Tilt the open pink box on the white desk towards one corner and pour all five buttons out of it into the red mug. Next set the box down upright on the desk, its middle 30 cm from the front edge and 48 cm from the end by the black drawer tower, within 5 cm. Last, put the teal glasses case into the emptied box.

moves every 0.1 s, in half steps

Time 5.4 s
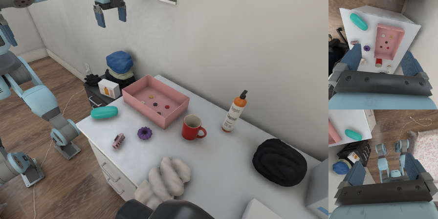C545 R397554345500600500436500423094e324522278 L450566435500600500564500576094e424535531

hold
R500504500 L500504500
R500516500e500516500 L500516500e500516500
R500532500e500532500 L500532500e500534500
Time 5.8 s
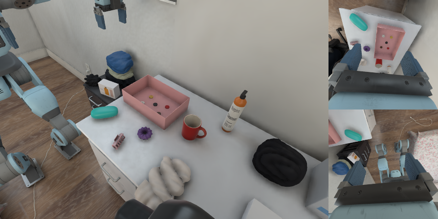C545 R397556345500600500436500423094e324523278 L450567435500600500564500576094e424536531

R500544500e500542500 L500544500e500542500
R501552498e501546498 L502552501e499544502
R500544500e500542500 L500544500e499540502
R500540500e500540500 L500540500e500540500
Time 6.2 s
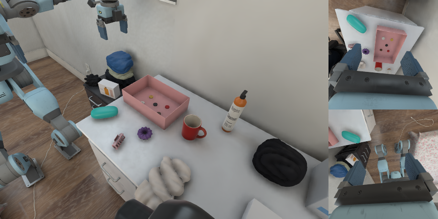C545 R397567345500600500436500423094e324533278 L450579435500600500564500576094e424545531

R500538500e500540500 L500538500e500540500
R500540500e500540500 L500540500e500540500
R500540500e500540500 L500540500e500540500
R500540500e500540500 L500540500e500540500
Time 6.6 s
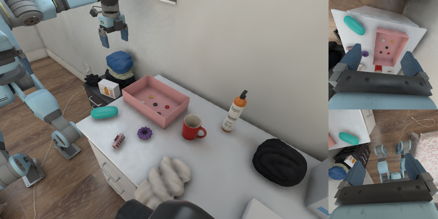C545 R397576345500600500436500423094e324542278 L450588435500600500564500576094e424554531

R500538500e500538500 L500538500e500538500
R500532500e500534500 L500532500e501536498
R500518500e500526503 L500518500e501528498
hold
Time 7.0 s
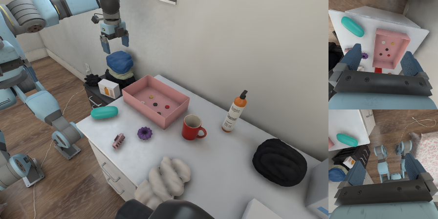C545 R398582345500600500436500423094e324549278 L450593435500600500564500576094e424562531

hold
hold
hold
hold
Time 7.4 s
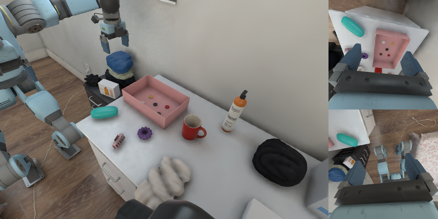C545 R397582345500600500436500423094e324549278 L450593435500600500564500576094e424562531

L503508487
L508516470500504500500
L517528443501518498500
L524540420504534495460
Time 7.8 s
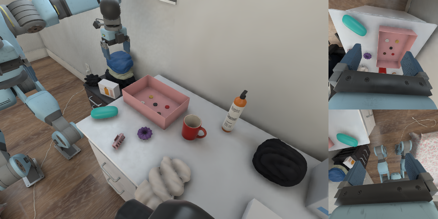C545 R397582345500600500436500423094e324549278 L453598426501600501571499570094e428558525

L527546410508556494460
L527546410508576494460e547454406
L526542414508582491500e540462408
L525538419508584491460e535476414
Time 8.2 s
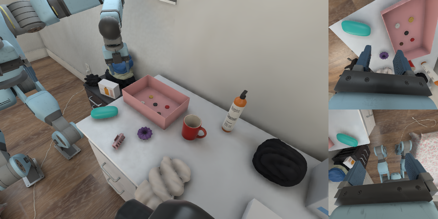C545 R397582345500600500436500423094e324549278 L458606409507600505595492529054e438548505

L524538420508584491460e531486418
L525538421508584491460e527492420
L525538421508586491467e522494422
L524538420508584491500
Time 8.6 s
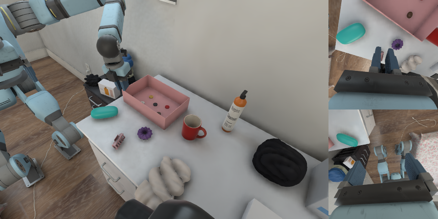C545 R397582345500600500436500423094e324549278 L463615392516599504593486466014e444546487

L524538420508584491500
L525538419508584491500e516512426
L525538419508584491500e511508425
L522538419508586491500
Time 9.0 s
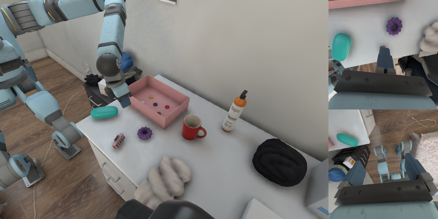C545 R397582345500600500436500423094e324549278 L469625372524597497547486413000e447548470

L522538419508586491500
L525538419508584491500e506524431
L525538419508584491500e503524432
L521536418508584491500e502532433
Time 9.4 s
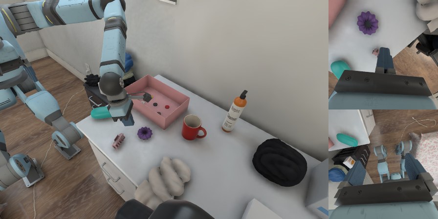C545 R397582345500600500436500423094e324549278 L474633354525596488484492402000e449553454

L522540413508584491500e499538431
L526544409508582491500e495546422
L525544406505566491500e491550416
L523542412502546494500e485548416
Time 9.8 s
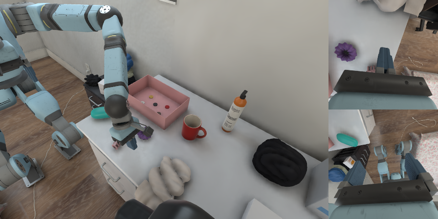C545 R398582345500600500436500423094e324549278 L479643334521596481436499423000e447563437

L518530433501524496500
L514518459500508497500
L506508481
L502502494
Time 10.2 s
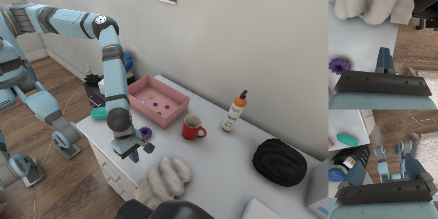C545 R397582345500600500436500423094e324549278 L481647327521596480431500428000e445569427

hold
L500498500500502500500
hold
L500500500
L500502500
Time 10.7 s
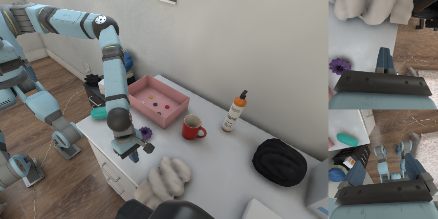C545 R397582345500600500436500423094e324549278 L481646327521596480430500429000e445569427

L501512496500498500500
L503524490500496500500
L508542481500492500500
L514554475500488500500
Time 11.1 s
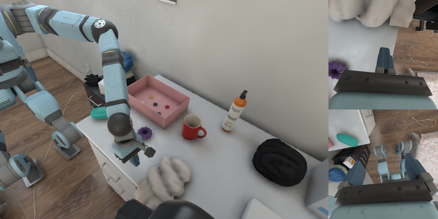C545 R397582345500600500436500423094e324549278 L482652324522596480433500426000e444573423

L515550471500492500500
L520534470
L521516473
L519506474e479518463
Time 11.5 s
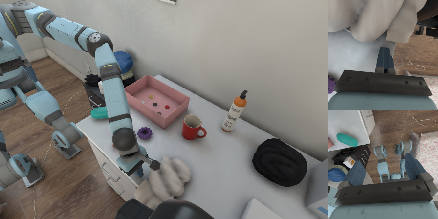C545 R397582345500600500436500423094e324549278 L486660318522596481435500424000e439582414

L518502476e479514463
L517500477e479512463
L513500485e484510476
L507498492
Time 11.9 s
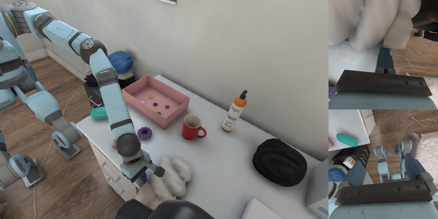C545 R397582345500600500436500423094e324549278 L489660313522596481435500424000e435585406

L496492507
L488486526
L496480557500498500500
L512478579500496500500
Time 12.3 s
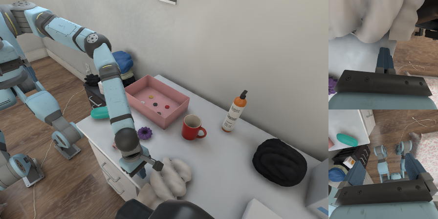C545 R397582345500600500436500423094e324549278 L488657319523596481436500423000e440580415

L538484588497490497500e537468582
L562492587495484496500e528480569
L575496585497478495500e519488561
L576498584497476495500e515494553
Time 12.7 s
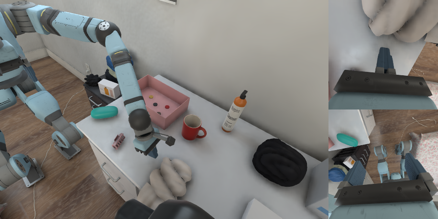C545 R397582345500600500436500423094e324549278 L500655338528594482445500417000e446575431

L578502572497480495500e510504538
L579508555497484495500
L562518517498490496500
L543522484
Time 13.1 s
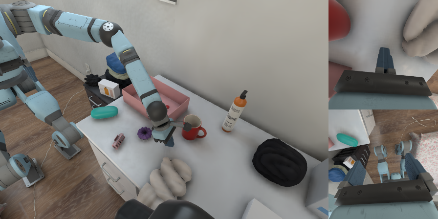C545 R397582345500600500436500424094e324549278 L516656349533593483455500411000e447579434

L521518476
L509510484
L504504493
hold
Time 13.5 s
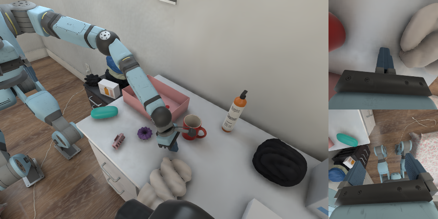C545 R397582345500600500436500423094e324549278 L520659346533593483456500410000e445584427

L500500497
L500500497500498500500
hold
L500500500500500500500
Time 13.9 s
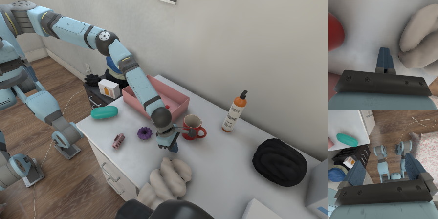C545 R397582345500600500436500423094e324549278 L520659346534593484456500410000e444584427

L500500500
L498500496500502500500
L498500490500504500500
L496500480500512500500
L491500474500516500500
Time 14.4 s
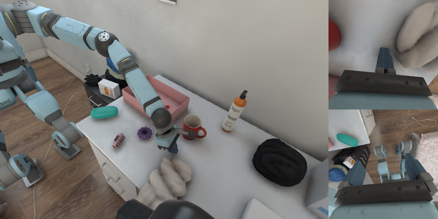C545 R397582345500600500436500423094e324549278 L519659343533593482452500412000e444585425

L482500474500506500500
L477498475500496500500
L474498478500488500500
L474500481500484500500e496484483
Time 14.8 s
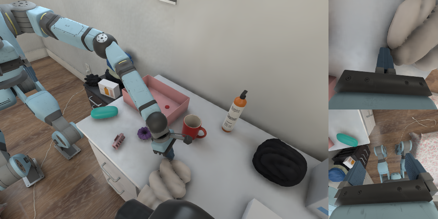C545 R397582345500600500436500423094e324549278 L514659338533593482453500412000e443584422

L474500481500484500500
L477500480500486500500
L483500486500490500500
L491500492500494500500
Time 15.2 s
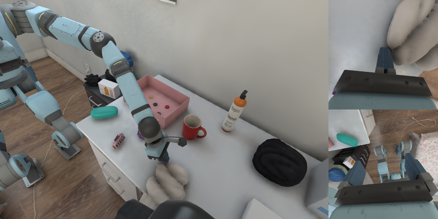C545 R397582345500600500436500423094e324549278 L510659334535593486462500407000e442582419

L495500496
hold
hold
L497500495500498500500
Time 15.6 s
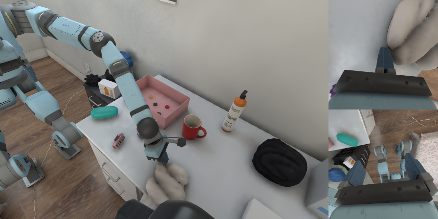C545 R397582345500600500436500423094e324549278 L509659334535593486463500407000e441582419

L492500491500494500500
L488500487500488500500
L485500484500484500500
L486500485500488500500
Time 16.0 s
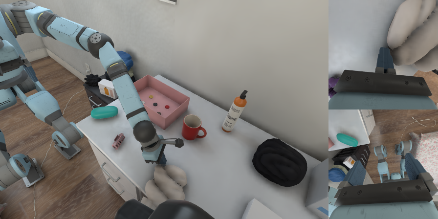C545 R397582345500600500436500423094e324549278 L507659331536593490473500404000e440582416

L487502484500494500500
L489502485
hold
hold
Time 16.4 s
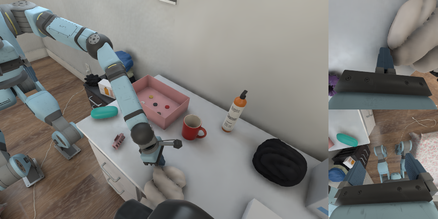C545 R397582345500600500436500423094e324549278 L506659330537593491475501403000e439582414

hold
hold
L500498503
L502488510
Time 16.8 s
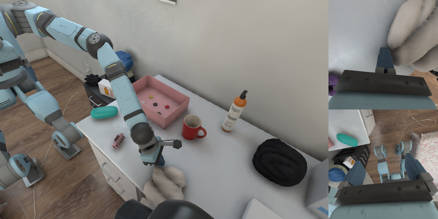C545 R397582345500600500436500423094e324549278 L506659330536593491474500403000e439582414

L504466520
L506442526500500500530e519452540
Re502500501 L513412534498498496500e521432549
L519398543498498490540e520422562
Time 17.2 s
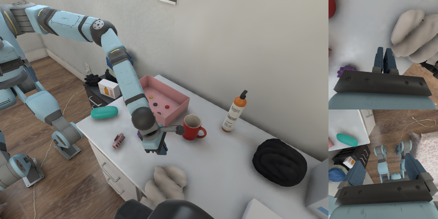C545 R397582345500600500436500423094e324549278 L508643337539592490475500403017e443572423

L533406563496496483540e521428576
L547428583494494476540e519440588
L559454598492492475540e520470596
L562474603494492476527e517494597
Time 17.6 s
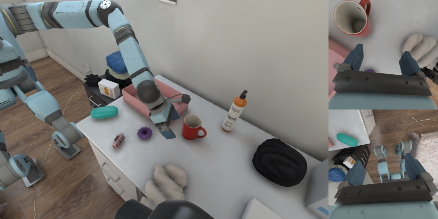C545 R397582345500600500436500423094e324549278 L518629355555583488480499402094e448559442

L564488600496494483500e512502581
L559498590498498490500e506502566
L546512558e504512535
L529522525
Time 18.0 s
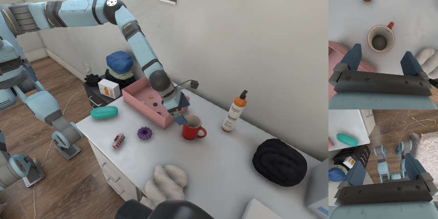C545 R397582345500600500436500423094e324549278 L530630371560579488481499402094e450561456

L513518506
hold
L498500499
hold
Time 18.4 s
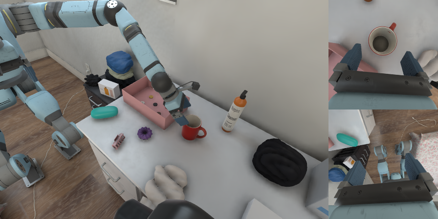C545 R397582345500600500436500423094e324549278 L531631372560579488481499402094e450562456

hold
hold
L508510499
L520524498
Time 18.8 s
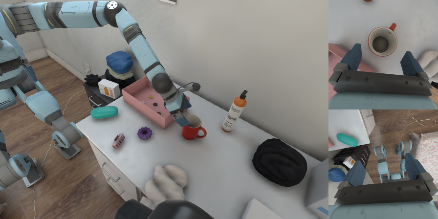C545 R397582345500600500436500423094e324549278 L532632371560579488481499402094e450563455

L534542495500498500500
L542552494
L538548496501498498500
L528534498
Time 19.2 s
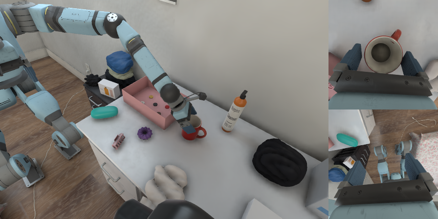C545 R398582345500600500436500423094e324549278 L540643370560579489483500402094e450572447

L518520497
L510512498
hold
hold
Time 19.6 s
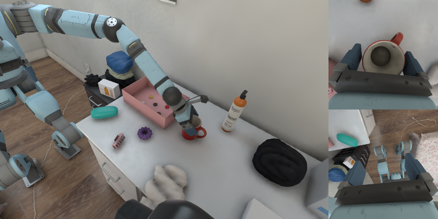C545 R397582345500600500436500423094e324549278 L542646370561579489483500402094e449576444

L500500500500500500497
hold
L501500498500500500497
hold
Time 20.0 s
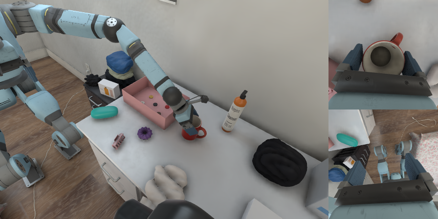C545 R397582345500600500436500423094e324549278 L542646370561579489483500402088e449576444

L500500500500500500497
hold
L500500500500500500497
hold
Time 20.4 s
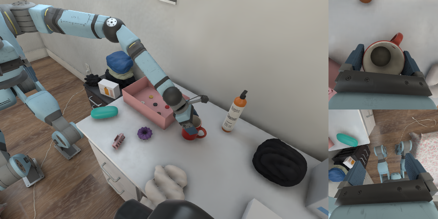C545 R397582345500600500436500423094e324549278 L542646370561579489483500402082e449576443

L498500499500500500497
hold
L500500500500500500497
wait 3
L502494501500500500496
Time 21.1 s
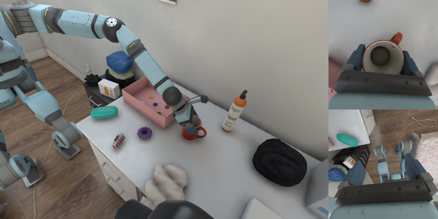C545 R397582345500600500436500423094e324549278 L542646370561579489482500402078e449576444

L502488504
L502482513500498500505
Re498500499 L502482525e503480521
L506486536500496500500
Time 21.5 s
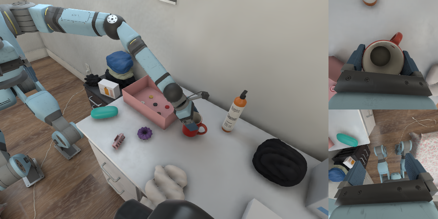C545 R397582345500600500436500423094e324549278 L543643374561579490484500401078e450573446

L506492539500496500500
L506502536500496500500
L505506534500496500500
L503508521
